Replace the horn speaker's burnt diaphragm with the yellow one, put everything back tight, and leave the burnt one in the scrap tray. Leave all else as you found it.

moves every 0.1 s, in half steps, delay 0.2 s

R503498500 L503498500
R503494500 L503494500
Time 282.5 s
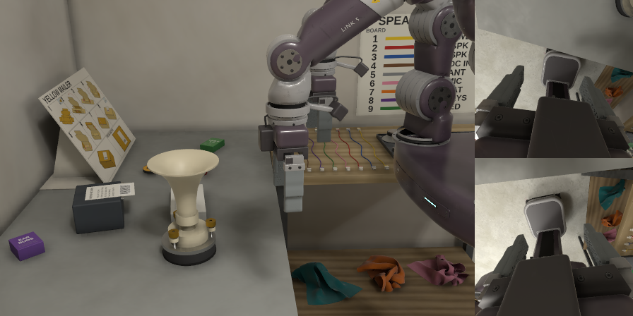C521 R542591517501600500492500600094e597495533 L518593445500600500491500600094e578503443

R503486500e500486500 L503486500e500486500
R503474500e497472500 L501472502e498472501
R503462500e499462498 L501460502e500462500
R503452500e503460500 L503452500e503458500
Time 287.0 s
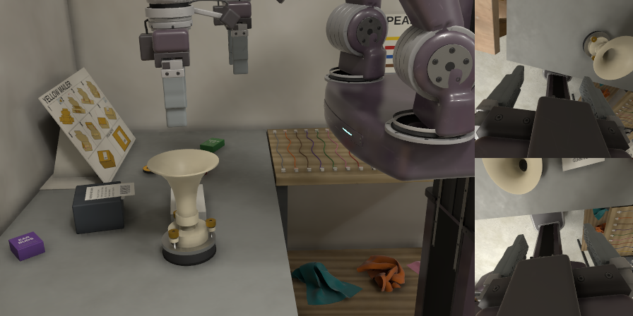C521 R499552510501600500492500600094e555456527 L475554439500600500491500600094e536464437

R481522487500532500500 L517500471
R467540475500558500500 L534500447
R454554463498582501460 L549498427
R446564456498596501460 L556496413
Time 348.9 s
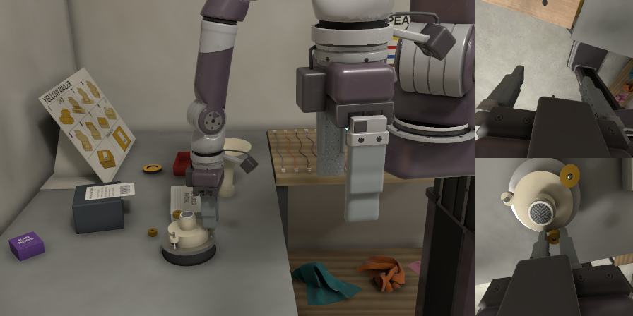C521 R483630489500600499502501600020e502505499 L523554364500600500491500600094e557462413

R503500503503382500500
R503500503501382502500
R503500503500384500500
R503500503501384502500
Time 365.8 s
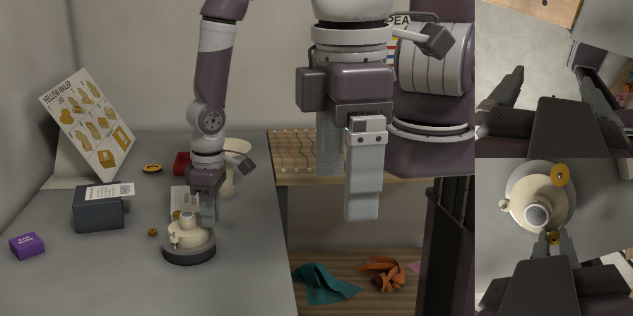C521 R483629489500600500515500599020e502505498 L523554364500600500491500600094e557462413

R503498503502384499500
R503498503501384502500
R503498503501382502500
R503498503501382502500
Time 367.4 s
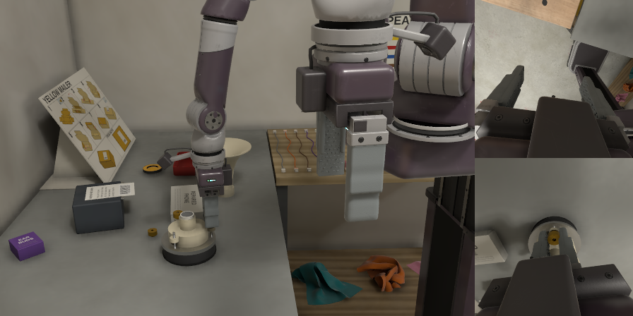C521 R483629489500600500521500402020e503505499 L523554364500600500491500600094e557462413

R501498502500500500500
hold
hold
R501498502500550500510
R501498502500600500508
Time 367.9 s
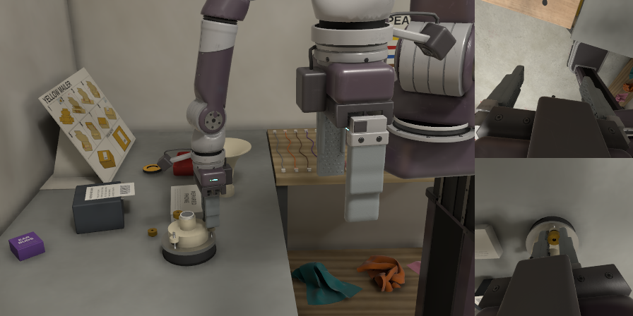C521 R483629489500600500525500403020e503505499 L523554364500600500491500600094e557462413

R501498502497616500500
R503498503497616500500
R503498503499616498500
R501498502499616498500
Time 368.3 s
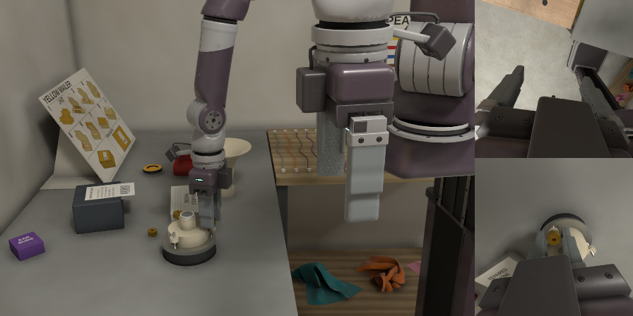C521 R483629488500600499456499410028e503505499 L523554364500600500491500600094e557462413

R501500502500618500500
R501500502500616500500
R501498502499616498500
R503498503499618498500
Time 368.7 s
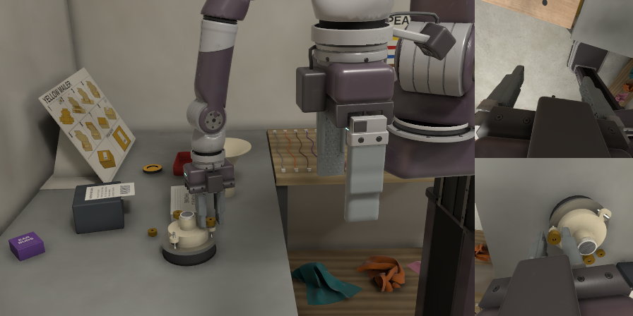C521 R483629489500600500405500467028e503505499 L523554364500600500491500600094e557462413

R503498503499618498500
R501498502499616498500
R501498502500616500500
R501498502500616500500
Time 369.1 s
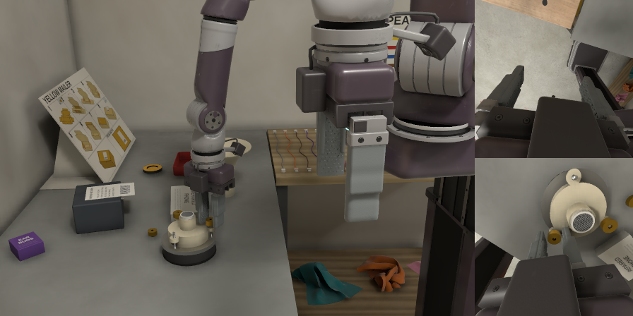C521 R483629489500600500416500554028e503505499 L523554364500600500491500600094e557462413

R501498502497618500500
R501498502497618500500
R503500503499616498500
R503500503500616500500
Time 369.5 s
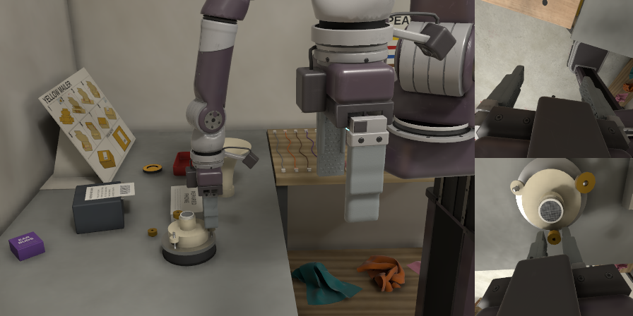C521 R483629489500600500500500600028e503505499 L523554364500600500491500600094e557462413

R501498502498616501500
R503498500497616500500
R501498502499618498500
R501498502500616500500
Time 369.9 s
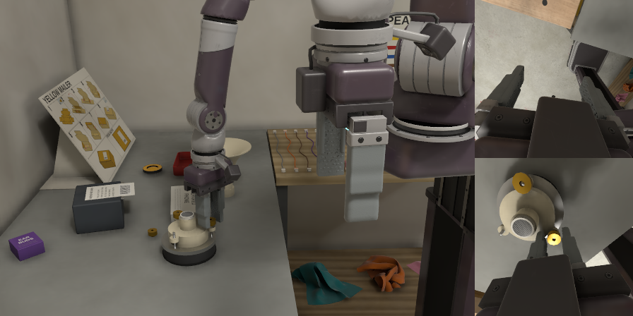C521 R483629489500600500578500563028e503505499 L523554364500600500491500600094e557462413

R501498502498616501500
R501498502497618500500
R501498502499616498500
R501500502500600500487
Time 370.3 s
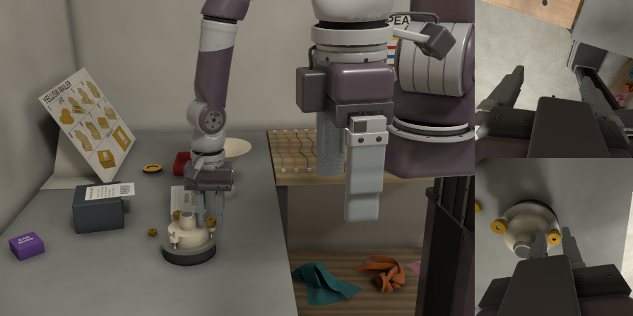C521 R483629489500600500598500478028e503505499 L523554364500600500491500600094e557462413

R501500502500518500500
R503498503500428500500
R503498503501390502500
R503498503501382502494
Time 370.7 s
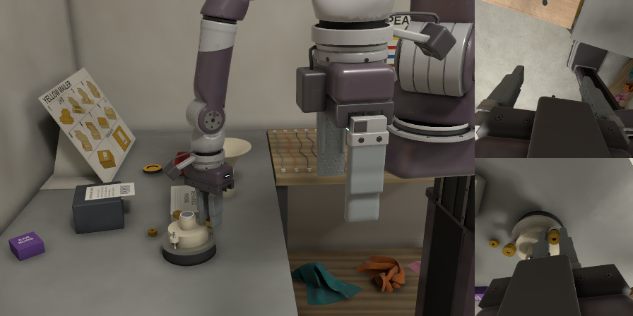C521 R483629488500600500583500444020e502505499 L523554364500600500491500600094e557462413

R503498503500382500500
R503498503501384502500
R503498503501382502500
R503498503501382502500
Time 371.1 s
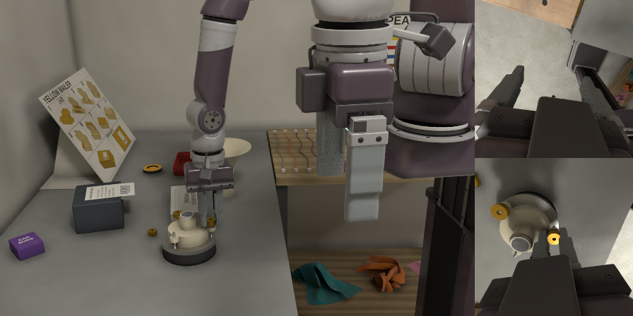C521 R483629488500600500596500529020e503505499 L523554364500600500491500600094e557462413

R503498503501384502500
R501498502501384502500
R501498502501382502500
R501498502501382502500
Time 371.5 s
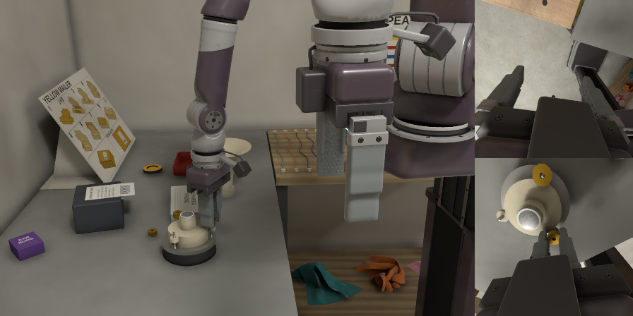C521 R483629489500600500537500593020e503505499 L523554364500600500491500600094e557462413

R501498502503382500500
R501498502503384500500
R501498502501384502500
R501498502501382502500
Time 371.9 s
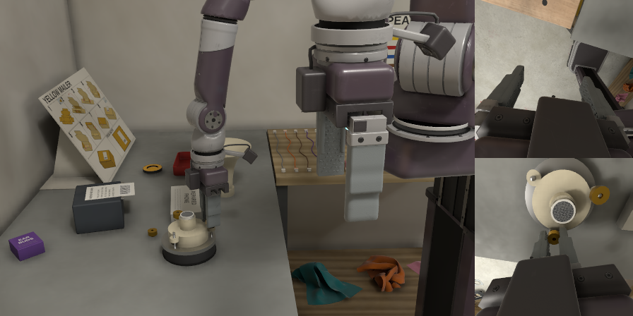C521 R483629489500600500450500587020e503505499 L523554364500600500491500600094e557462413

R501498502501382502500
R501498502501384502500
R501498502501384502500
R501496502501382502500
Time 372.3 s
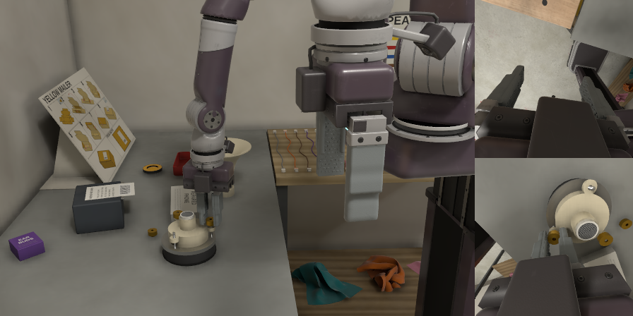C521 R483629489500600500403500526020e503505499 L523554364500600500491500600094e557462413

R501494502500382503500
R501494502500384503500
R503494503501384502500
R501494502501384502500
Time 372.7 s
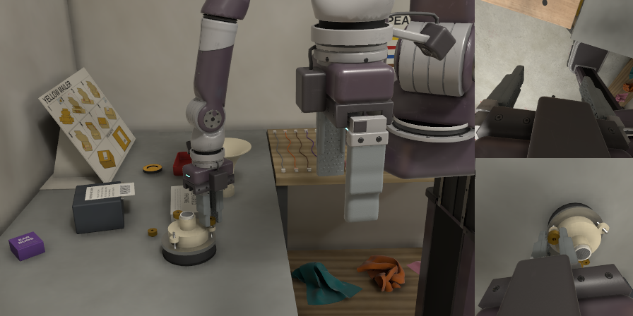C521 R483628489500600500427500432020e503504499 L523554364500600500491500600094e557462413

R501496502501384502500
R501496502500392500500
R503496503500432500500
hold
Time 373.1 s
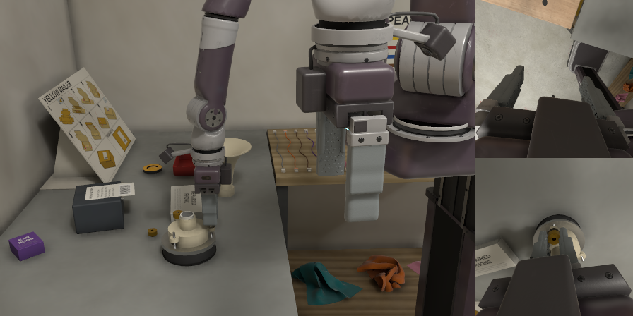C521 R483628488500600500506500400020e503504499 L523554364500600500491500600094e557462413

hold
R501498502500500500500
R501496502500502500500
R501486502500516500500
R501472502500536500500
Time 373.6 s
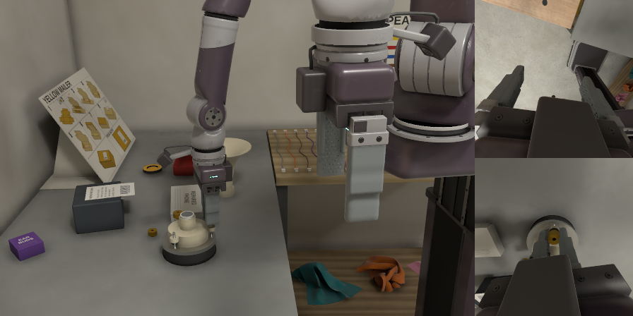C521 R483627489500600500525500403020e504503499 L523554364500600500491500600094e557462413

R495464504499564498500
R485466504499590498500
R457478507500606500500
R428492512500612500500
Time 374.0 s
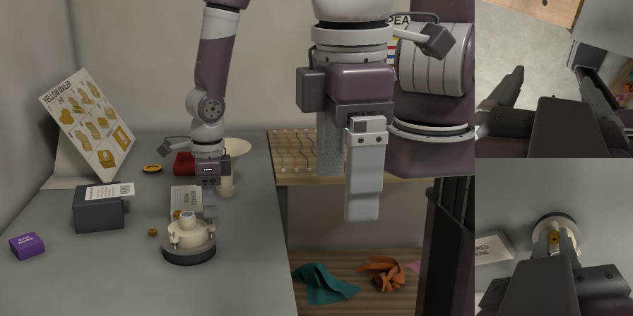C521 R482623489500600500497500400020e505499500 L523554364500600500491500600094e557462413

R406500514500612500500
R395504516498612501500
R392524516498612501500
R396548515498612501500
